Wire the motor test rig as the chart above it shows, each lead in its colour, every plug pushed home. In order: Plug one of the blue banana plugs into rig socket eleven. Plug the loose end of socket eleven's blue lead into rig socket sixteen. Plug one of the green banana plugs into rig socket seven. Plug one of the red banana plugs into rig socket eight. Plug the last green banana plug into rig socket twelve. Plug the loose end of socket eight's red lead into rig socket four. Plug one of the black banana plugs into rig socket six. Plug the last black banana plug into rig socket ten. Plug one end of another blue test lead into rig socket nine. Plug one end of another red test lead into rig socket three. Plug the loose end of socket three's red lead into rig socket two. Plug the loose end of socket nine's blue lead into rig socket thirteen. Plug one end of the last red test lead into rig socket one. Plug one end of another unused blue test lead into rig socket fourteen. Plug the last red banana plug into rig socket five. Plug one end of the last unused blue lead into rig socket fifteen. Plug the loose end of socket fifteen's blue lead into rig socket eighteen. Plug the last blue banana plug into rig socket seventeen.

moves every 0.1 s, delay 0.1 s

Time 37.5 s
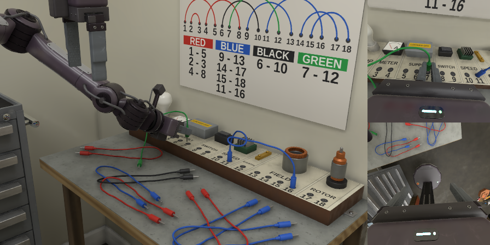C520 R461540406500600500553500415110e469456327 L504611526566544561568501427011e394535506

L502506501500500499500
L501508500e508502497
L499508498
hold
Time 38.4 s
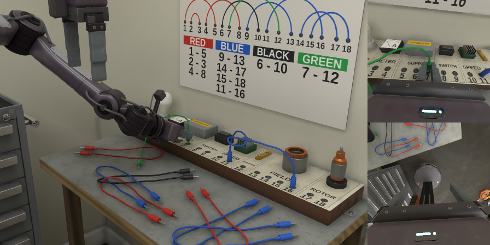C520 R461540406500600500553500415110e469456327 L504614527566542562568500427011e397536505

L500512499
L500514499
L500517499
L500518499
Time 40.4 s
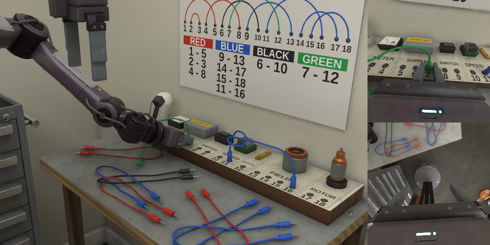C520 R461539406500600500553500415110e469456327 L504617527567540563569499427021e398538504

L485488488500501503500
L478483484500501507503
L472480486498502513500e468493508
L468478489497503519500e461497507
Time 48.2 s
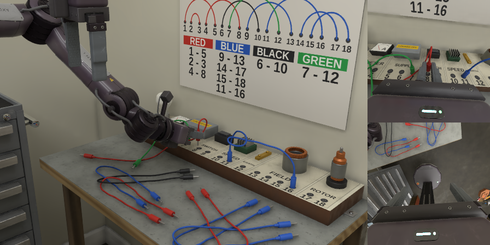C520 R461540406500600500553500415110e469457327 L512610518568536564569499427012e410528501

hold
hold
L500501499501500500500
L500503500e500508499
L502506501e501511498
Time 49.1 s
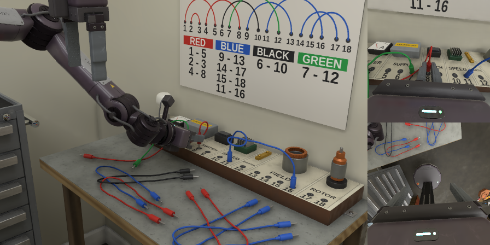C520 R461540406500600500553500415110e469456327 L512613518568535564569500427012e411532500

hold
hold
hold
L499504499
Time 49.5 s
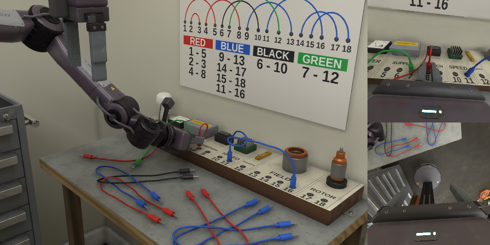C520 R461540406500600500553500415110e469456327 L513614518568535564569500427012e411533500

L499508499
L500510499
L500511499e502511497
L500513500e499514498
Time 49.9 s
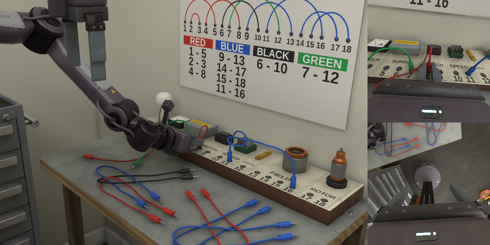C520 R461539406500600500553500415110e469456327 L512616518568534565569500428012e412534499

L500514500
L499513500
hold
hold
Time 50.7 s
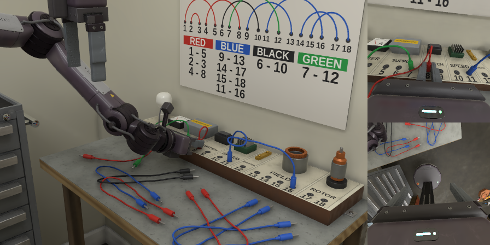C520 R461540406500600500553500415110e469456327 L512616518568533566570500428012e412537498

hold
hold
hold
L499498499
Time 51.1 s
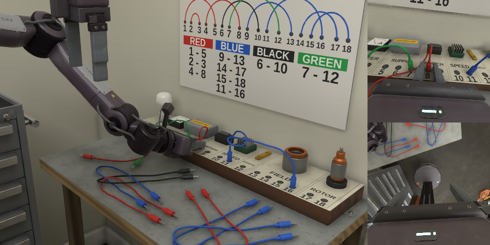C520 R462540406500600500553500415110e469456327 L513617518568533566569500428022e412536499

hold
hold
hold
L497497496
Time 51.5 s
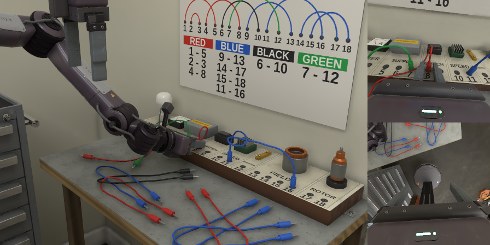C520 R461540406500600500553500415110e469456327 L513617518568533566570500428022e411536499

L493494493
L487489489499500500500
L482483485497500502500
L480473484492499504500
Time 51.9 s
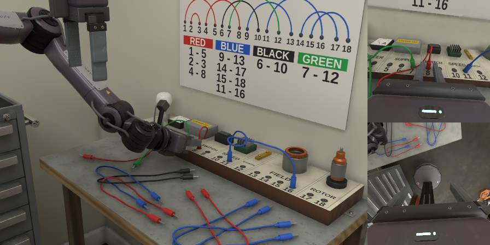C520 R461540406500600500553500415110e469456327 L509614515568534565569499428022e409534500

L480465485487499506503
L480467489483499508500
L479473494481498509500
L478478497479497511500e482502503
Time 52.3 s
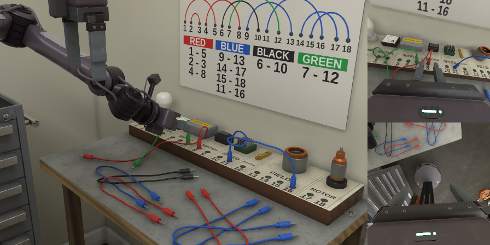C520 R461539406500600500553500415110e469456327 L500600509563553557571491430025e392532507

L474485498473496515500e494489503
L467491500467493519500e500485502
L463497502465491522500e505484501
L462503502464491524500e513485499
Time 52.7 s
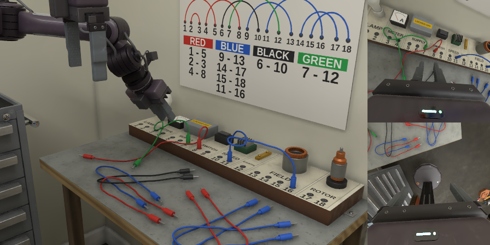C520 R462540406500600500553500415110e469456327 L488594509544584531579481441025e386529508

L464512502465490525500e524482497
L466520501466490526500e536482493
L472528500471491524500e546488487
L479535499478492520500e552498482
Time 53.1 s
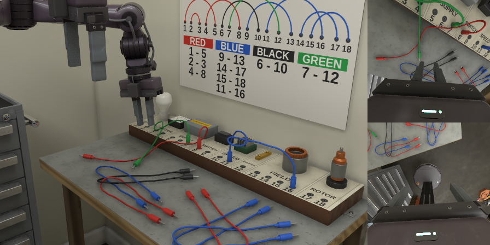C520 R461539406500600500553500415110e469456327 L473602511507599486592488462025e394522507

L485536499485494514500e547507481
L491532499491497509500e541514479
L494524499495498505500e529514483
L497515498497499502500e520512488
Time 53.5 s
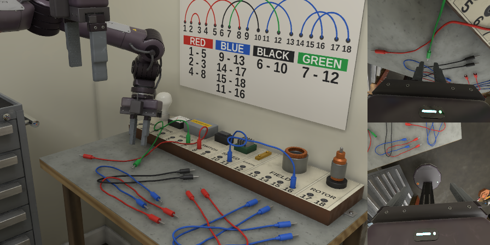C520 R462540406500600500553500415110e469456327 L468617511490593466595499470025e413523499

L498507498499500501500e512506492
hold
hold
hold
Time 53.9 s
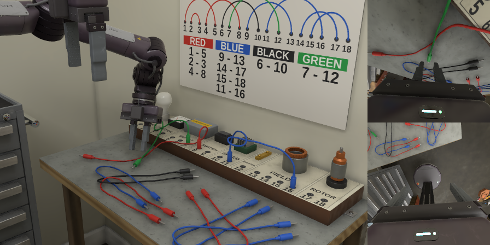C520 R461540406500600500553500415110e469456327 L467620511489593464596500470025e418526496

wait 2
L498499498
hold
L498499497
hold
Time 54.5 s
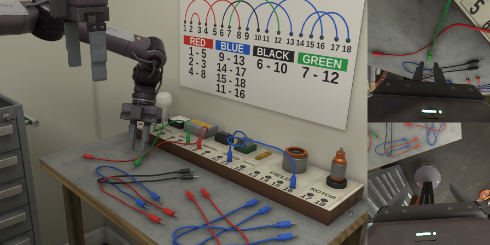C520 R461540406500600500553500415110e469456327 L467620511489593464596500470025e417526497

hold
hold
L499505498502502499500
L499512497505505498500
L498518497506505498500
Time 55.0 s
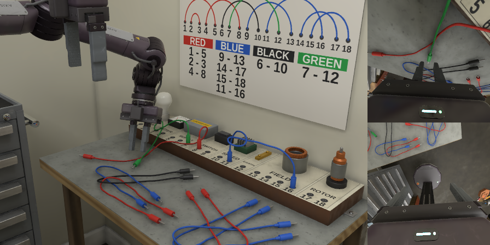C520 R461540406500600500553500415110e469456327 L467621511489593465595500469025e416526497

L499520497505504498500
L499516497503503499500
L499510498
hold
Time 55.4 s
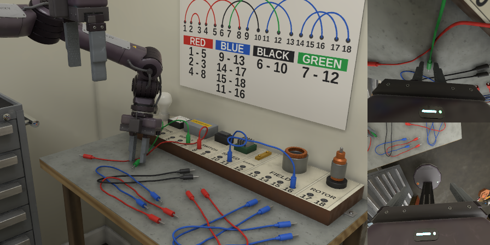C520 R461540406500600500553500415110e469456327 L467629510489595472593500463025e415528498

hold
L499499498500500500475
hold
hold
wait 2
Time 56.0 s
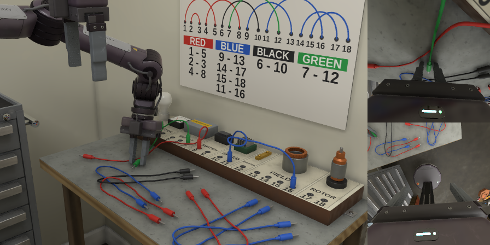C520 R461540406500600500553500415110e469456327 L467630510489595472593500463025e415529498

L499500499
hold
hold
hold
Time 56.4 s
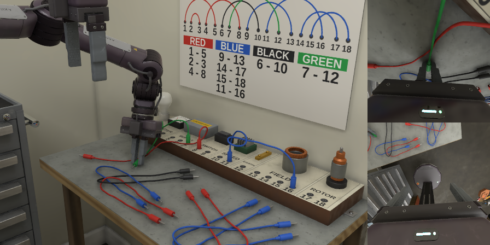C520 R461540406500600500553500415110e469456327 L467630510489595472593500463012e415529498

hold
L499495500
L501490501501500499500
L506480497503502494500
L511471489506505489500
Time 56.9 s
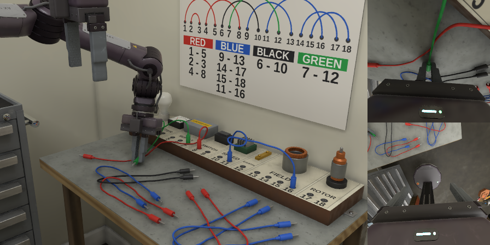C520 R462540406500600500553500415110e469456327 L468628510490596473593499462012e414528498

L515471479510508483500
L519476472513510479500e458499517
L523477467516512476500e461509512
L530477462522514472500e467511508
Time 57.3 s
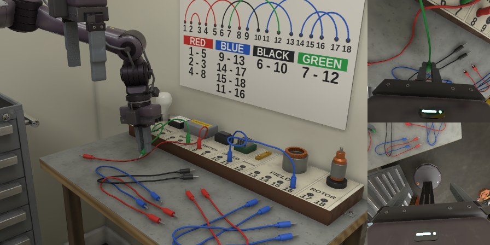C520 R461539406500600500553500415110e469456327 L475616501515598490584482449012e397522506

L538477457528516467500e480508504
L545479457532516467500
L550480463533514469500
L555484477530511475500
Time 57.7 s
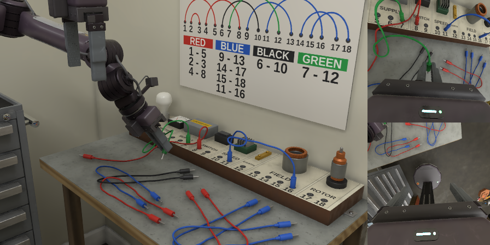C520 R461539406500600500553500415110e469456327 L493606484559578520558476422012e389526508

L559488492525507480500e543504486
L561490504519505485500
L559491511516504489500
L554495513514503491500
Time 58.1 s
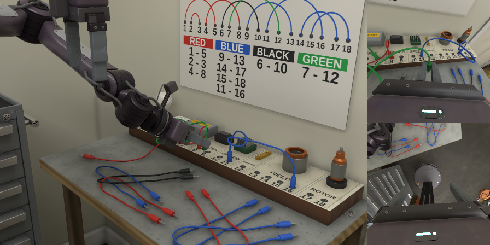C520 R462540406500600500553500415110e469456327 L519601482579550536546490412012e405529503

L548499512511502492500
L535507510508502495500
L522515507505501498500
L512518504
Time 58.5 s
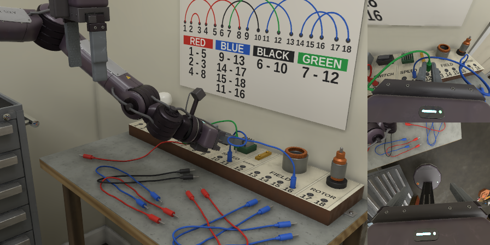C520 R462540406500600500553500415110e469456327 L537603487584537540543499410012e420531494

L506516502501501499500
L502512501
L501507501
L500503500
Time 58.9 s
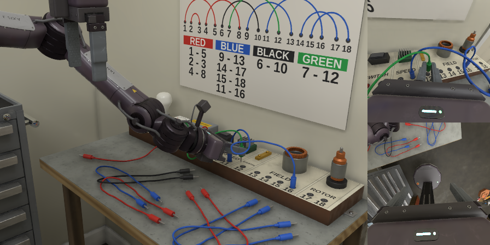C520 R461540406500600500553500415110e469456327 L539609488585535540543499410012e424536490

hold
hold
hold
hold
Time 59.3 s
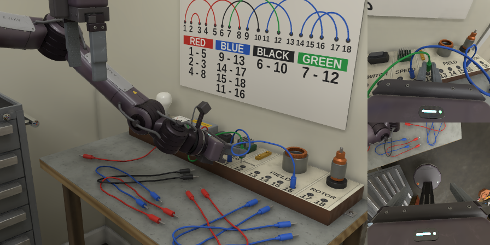C520 R461540406500600500553500415110e469456327 L540610488585535540543500410012e424536490

hold
hold
hold
L500499501
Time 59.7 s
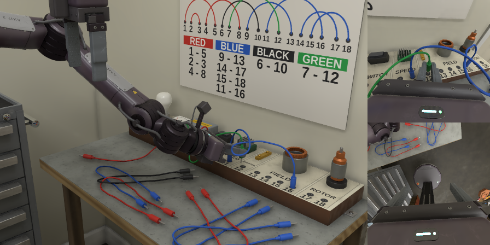C520 R462540406500600500553500415110e469456327 L540610488585535540543500410012e424536490

hold
hold
hold
hold
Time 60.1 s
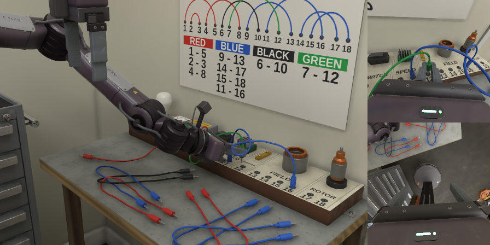C520 R461540406500600500553500415110e469456327 L540610488585535540543500410012e424536490

hold
L499501498
L500503498
L501506500
L502507501500499501500
L501507501
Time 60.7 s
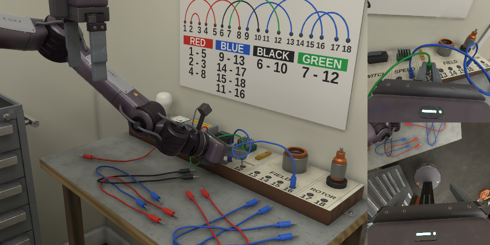C520 R461540406500600500553500415110e469456327 L540612488585535540543500410012e425538489

L499507499
hold
hold
L498502498
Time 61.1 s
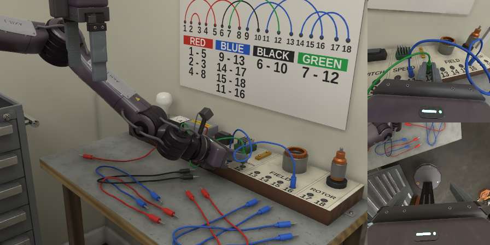C520 R461540406500600500553500415110e469456327 L541614488584535541544500410012e426539487

hold
L498503498
L498505499500501501500
L498509499
L499511499
L498511498
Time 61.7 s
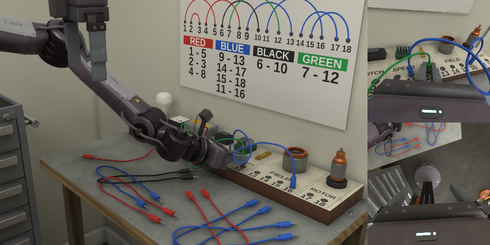C520 R461540406500600500553500415110e469456327 L541616488584535540543500410012e426540487

L498514499
L499516499
hold
L498512498
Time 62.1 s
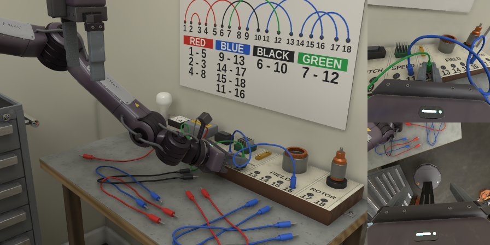C520 R461539405500600500553500415110e469456327 L541617488585534541543500410012e427542485

hold
hold
L498506499500500501500
L498501499500500501510
L498500499
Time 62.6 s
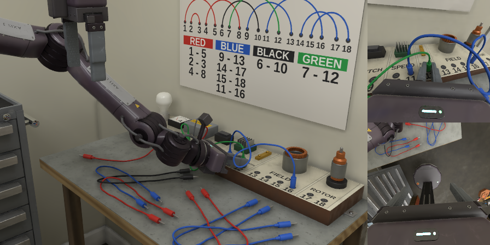C520 R461540406500600500553500415110e469456327 L541617488585534541544500410012e427542485

L499499498500500500500
hold
hold
L498498500
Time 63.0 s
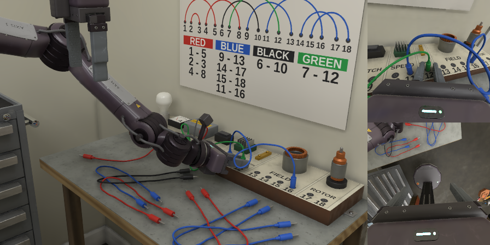C520 R462540406500600500553500415110e469456327 L541617488585534541544500410022e427542486

hold
hold
hold
L496497498
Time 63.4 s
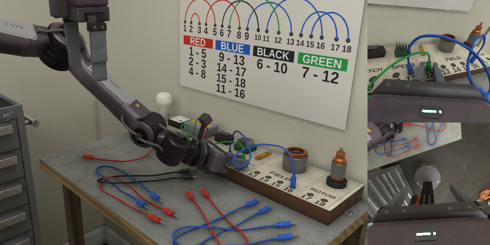C520 R462540406500600500553500415110e469456327 L541617488585534541544500410022e426542486

L491495496
L483489493500500502500e494487510
L476483492500500504500
L470473494501501509500
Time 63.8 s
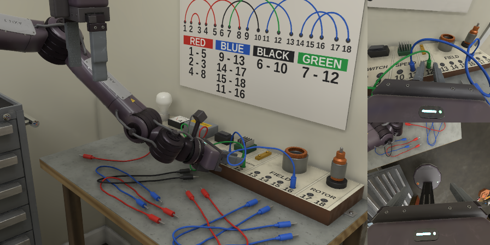C520 R462540406500600500553500415110e469456327 L536614486584536541544501410022e425538489

L466466497502502514503
L462463502502502518500
L456467506502503521500
L449474512502505524500
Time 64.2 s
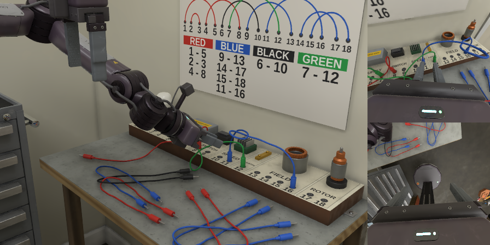C520 R461540406500600500553500415110e469456327 L520600486575552540540513409022e412528500

L444483518502505526500e473478512
L441492521501506527500
L439497523501506527500
L438500524500507528500
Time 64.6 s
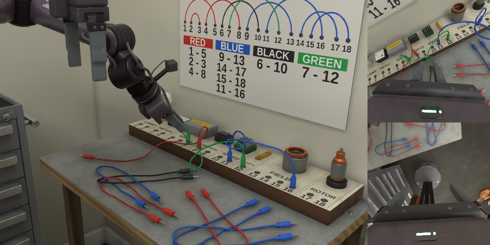C520 R461540406500600500553500415110e469456327 L496594494554576536523527407025e398519506

L437501524499508528500
L436502524498508527500
L436503524497509527500e481483501
L438504524495509527500e488476498
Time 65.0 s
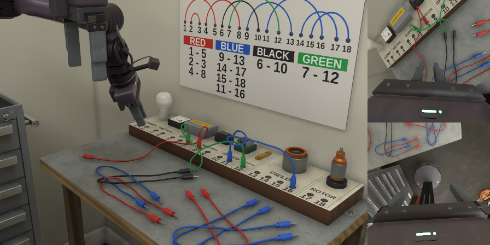C520 R461540406500600500553500415110e469456327 L469595504525592529500531405025e386515508

L441506523495509526500e495480497
L444513521494509525500e499488498
L449520518494509523500e505497499
L457527515494508520500
